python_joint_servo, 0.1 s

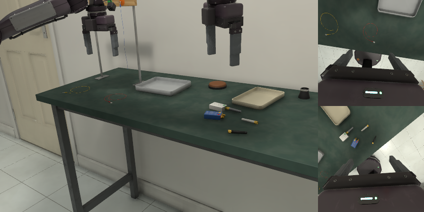R joints 14 98 -34 105 -65 2 144, 362 -493 215, 5 1 -100, -66 -75 -5, 110. L joints 14 -7 -35 96 7 -111 29, 443 -21 186, 0 0 -100, 0 -100 0, 110. Torso joints 867. Camera -334 -766 370, 78 52 -35, 54 -84 -7
right.servo_j([0.249, 1.715, -0.600, 1.840, -1.140, 0.041, 2.516])
right.gripper.move(0.110)
left.servo_j([0.249, -0.122, -0.610, 1.668, 0.123, -1.941, 0.504])
left.gripper.move(0.110)
torso.move(0.867)

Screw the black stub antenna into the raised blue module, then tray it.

right.servo_j([0.397, 1.629, -0.749, 1.745, -1.170, 0.000, 2.637])
left.servo_j([0.250, -0.122, -0.610, 1.668, 0.123, -1.944, 0.504])
torso.move(0.866)
